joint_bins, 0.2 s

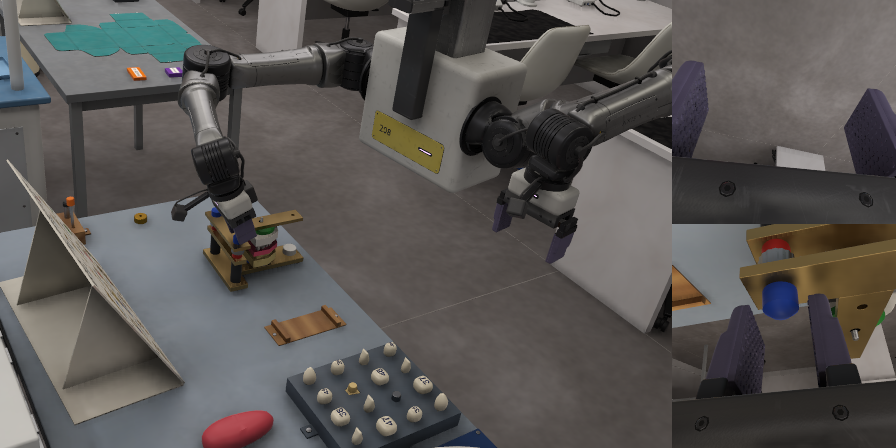R joints 91 19 -98 84 -68 87 -105, 509 -33 139, -35 8 -93, -21 -98 -1, 33. L joints 13 131 -13 118 128 -75 13, 333 474 346, 0 0 -100, 0 -100 0, 94. Torso joints 344. Base. Camera 1303 960 948, -62 -58 -52, -73 67 13

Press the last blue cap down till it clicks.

133 130 126 138 117 122 136 34 128 128 128 128 128 128 128 255 128 128 128 128
